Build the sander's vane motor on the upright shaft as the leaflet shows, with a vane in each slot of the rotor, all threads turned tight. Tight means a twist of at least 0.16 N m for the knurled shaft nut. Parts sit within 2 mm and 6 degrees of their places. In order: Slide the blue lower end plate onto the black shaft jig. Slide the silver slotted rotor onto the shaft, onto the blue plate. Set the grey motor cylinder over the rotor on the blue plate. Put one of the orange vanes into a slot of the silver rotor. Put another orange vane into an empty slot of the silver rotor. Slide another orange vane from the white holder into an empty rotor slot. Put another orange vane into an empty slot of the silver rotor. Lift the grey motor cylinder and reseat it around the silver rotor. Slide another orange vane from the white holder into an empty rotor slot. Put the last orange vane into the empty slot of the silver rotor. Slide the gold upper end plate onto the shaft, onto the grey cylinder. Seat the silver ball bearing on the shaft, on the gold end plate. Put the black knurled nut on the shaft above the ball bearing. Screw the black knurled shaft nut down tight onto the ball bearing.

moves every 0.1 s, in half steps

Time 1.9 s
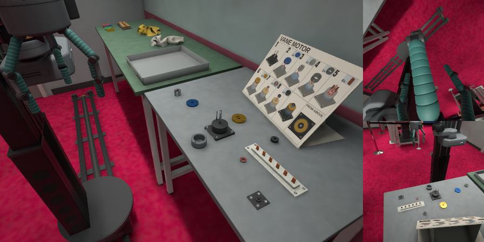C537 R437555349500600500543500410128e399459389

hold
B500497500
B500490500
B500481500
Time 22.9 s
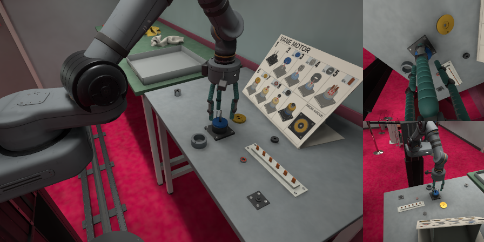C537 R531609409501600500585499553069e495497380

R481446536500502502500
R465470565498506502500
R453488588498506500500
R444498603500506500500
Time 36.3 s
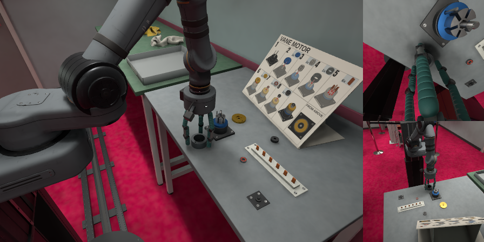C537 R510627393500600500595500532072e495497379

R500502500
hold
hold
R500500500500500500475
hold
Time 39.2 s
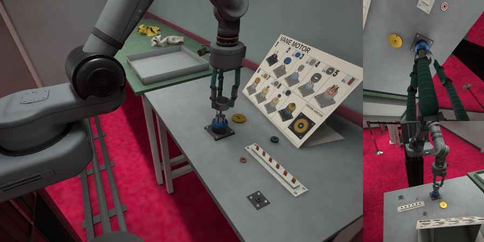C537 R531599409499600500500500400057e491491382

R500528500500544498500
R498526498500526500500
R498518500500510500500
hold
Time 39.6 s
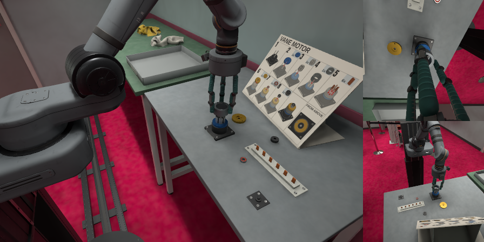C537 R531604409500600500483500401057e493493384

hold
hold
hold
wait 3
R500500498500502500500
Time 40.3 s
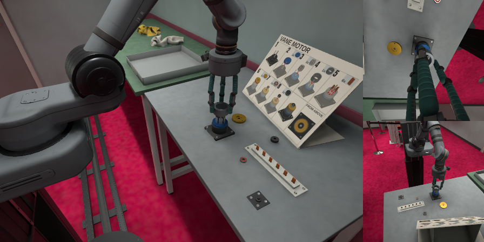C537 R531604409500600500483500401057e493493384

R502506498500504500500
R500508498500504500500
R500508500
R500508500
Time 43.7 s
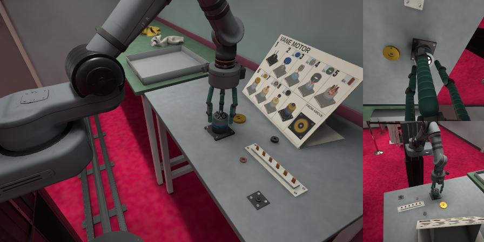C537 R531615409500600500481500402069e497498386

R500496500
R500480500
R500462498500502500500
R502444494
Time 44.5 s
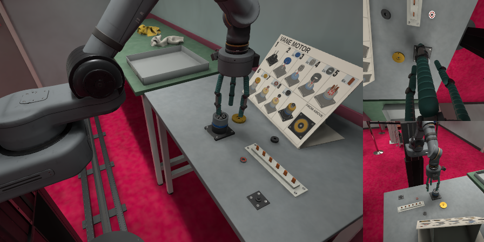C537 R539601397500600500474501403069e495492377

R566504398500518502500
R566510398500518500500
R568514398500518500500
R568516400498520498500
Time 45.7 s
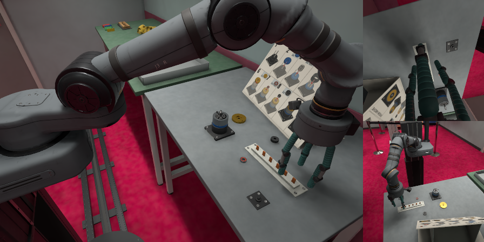C537 R574617343499600501441500419069e521517343

hold
R502498502
hold
R500500500
hold
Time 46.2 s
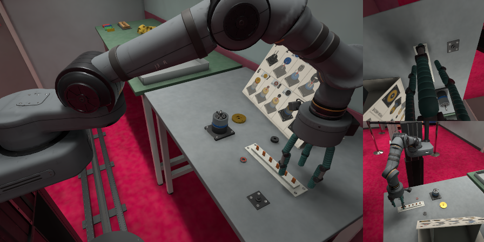C537 R574617344500600500442500419069e521518343

hold
hold
R504516500500498500460
R506532500500498500460
R506538502500498500460
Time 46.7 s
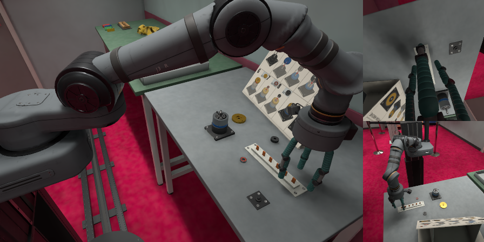C537 R575620344500600500442500418069e522520343

R502530502
R500516500
hold
hold
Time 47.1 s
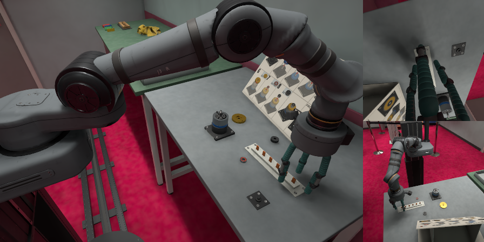C537 R575624344500600500443500418060e523523343

R502500500500500500460
R500500500500500500462
R500500500
hold
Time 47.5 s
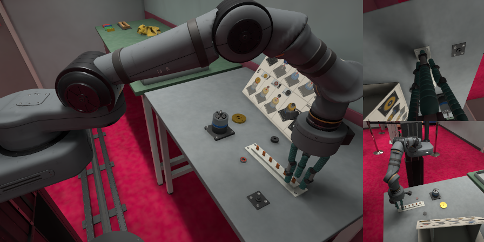C537 R575624344500600500443500418029e523523343

hold
hold
hold
R500500500500500500477
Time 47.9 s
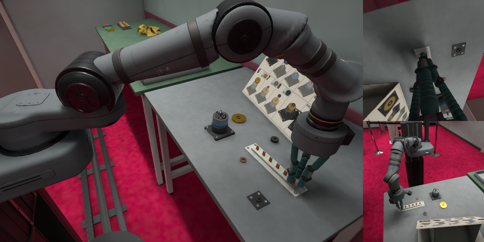C537 R575624344500600500443500418017e523523343

hold
hold
hold
hold
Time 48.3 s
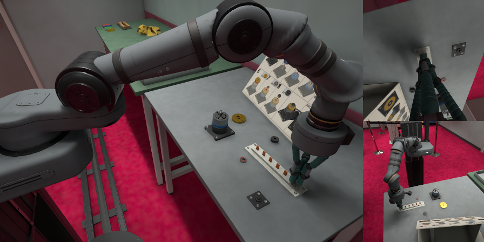C537 R575624344500600500443500418005e523523343

hold
hold
R500490500
R498474500
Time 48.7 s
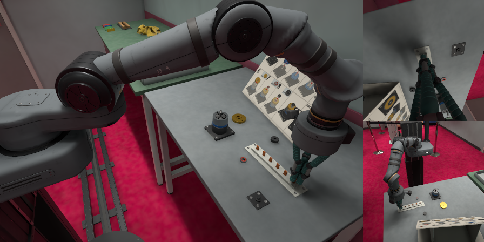C537 R575623344500600500443500418004e523522343

R491452511500508500500
R478436528500522500500
R462432549498540500500
R447438568498554502500
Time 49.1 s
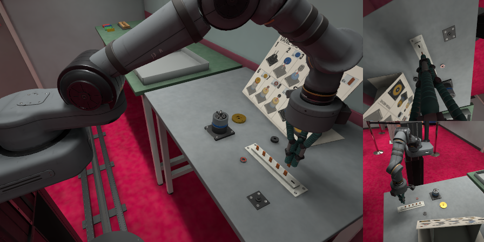C537 R570609351502600500426501432004e517511347

R438448583500564502500
R435460587500574502500
R433468588500580500500
R431474590500584500500
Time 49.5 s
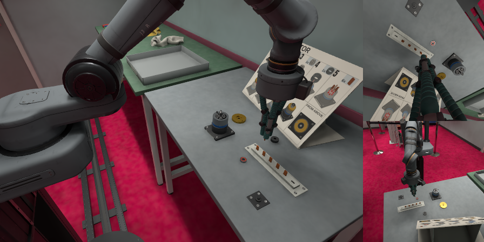C537 R556601370503600500402503482004e506497360

R431478592500586500500
R431480592502588500500
R431482592502586500500
R431484592502584500500
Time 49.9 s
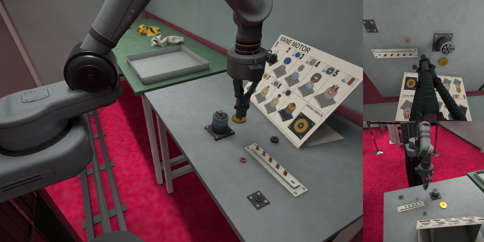C537 R541596390504600500411503545004e493490374

R431490590502580500500
R433496588502574500500
R446510573502566502500
R464524551502556502500
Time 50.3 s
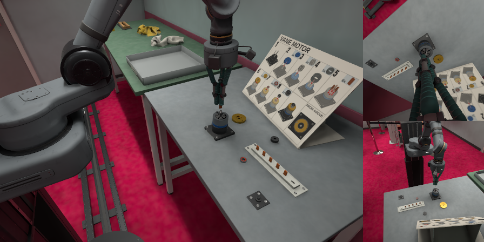C537 R527597407504600500446502584004e482488387

R482534528502538500500
R493534511500518500500
R498524502500506500500
R500510498
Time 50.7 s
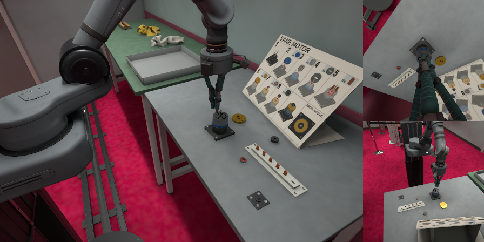C537 R526603409504600499457502590004e483491391

hold
hold
hold
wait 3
R500502500
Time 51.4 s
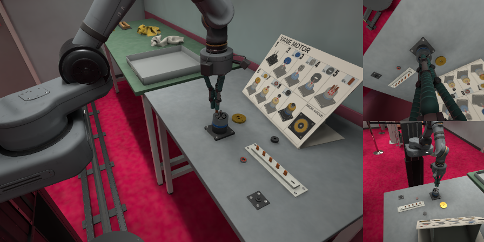C537 R526603409504600499457502590004e482491391

R502508500500502500500
R504512500
R502512500
R500510500
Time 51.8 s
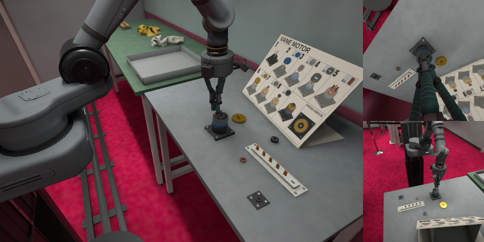C537 R526605409504600499458502591004e484492391

R500510500502500498500
R500510500
R498510500500500500500
R498510500
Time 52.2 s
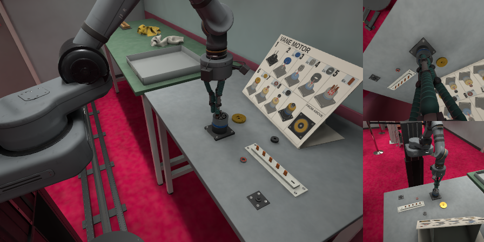C537 R526608409504600500458502591004e484492392

R500512502
R500510500
R500504500
hold
hold
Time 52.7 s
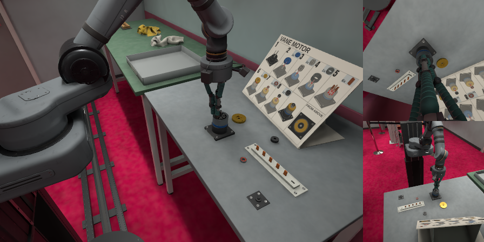C537 R526609409504600500458502591004e485493392

R500500500500500500512
hold
hold
hold
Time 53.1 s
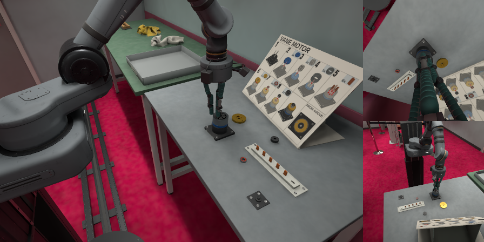C537 R526609409504600500458502591018e485493392

hold
hold
R500490500
R500472500500498500500
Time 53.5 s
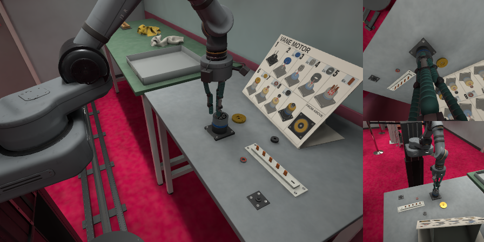C537 R526607409504600500458502591018e485493392

R507462489500486500500
R522464472498468500500
R540474449498450502500
R557486429498438502500
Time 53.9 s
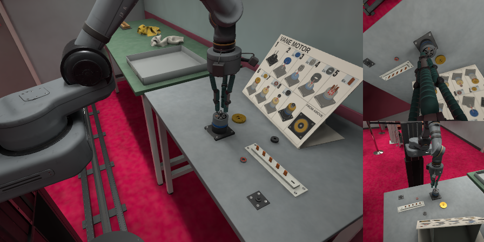C537 R532600401504600500434503575018e485490386

R566498416498430502500
R565506414498422502500
R565510414498416502500
R566514416498412502500
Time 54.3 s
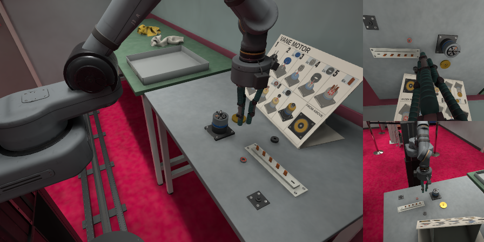C537 R547602383502600500403502525018e497493374

R566516416500412502500
R567516414500412500500
R565520414500414500500
R564524417500418500500
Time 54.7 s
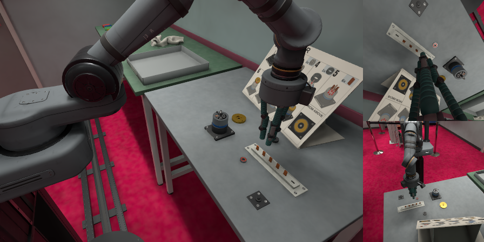C537 R559605367501600500405501469018e509501360

R562530423500424500500
R555538431500430500500
R540540451500442498500
R524536472502456498500
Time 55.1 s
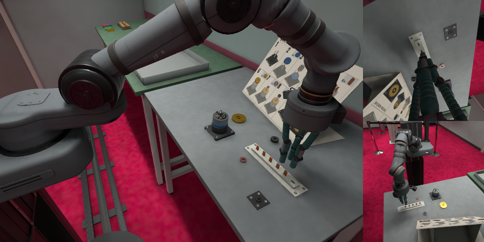C537 R571614351500600500436500423018e518513349

R511524491502472498500
hold
hold
hold
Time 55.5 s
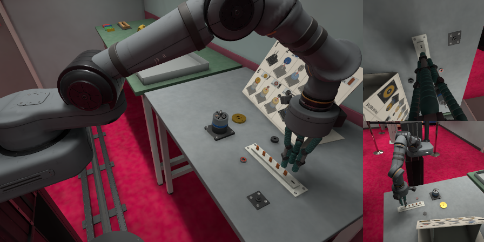C537 R572616351500600500443501418018e520515348

hold
hold
R500500500
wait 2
R500518498
R500536498
